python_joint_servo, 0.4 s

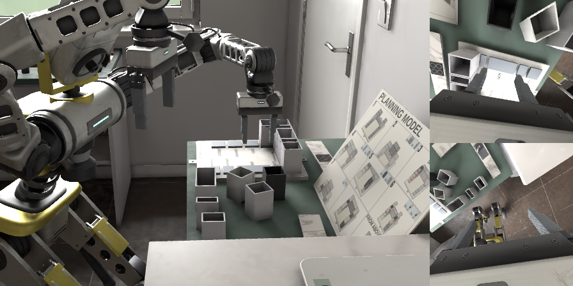R joints 163 34 -132 82 -38 108 -146, 368 -238 329, 0 0 -100, 0 -100 0, 110. L joints 118 42 -105 94 -69 93 -18, 458 196 113, 0 0 -100, -93 -38 0, 60. Torso joints 220. Base. Camera 738 -1050 648, -28 87 -40, 95 30 0
right.servo_j([2.839, 0.602, -2.296, 1.431, -0.660, 1.890, -2.547])
right.gripper.move(0.110)
left.servo_j([2.058, 0.725, -1.826, 1.640, -1.205, 1.627, -0.307])
left.gripper.move(0.060)
torso.move(0.220)
base.move(0.000, 0.000, 0.000)

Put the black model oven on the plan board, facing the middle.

right.servo_j([2.839, 0.602, -2.296, 1.431, -0.659, 1.890, -2.546])
left.servo_j([1.978, 0.356, -1.820, 1.244, -1.182, 1.598, -0.331])
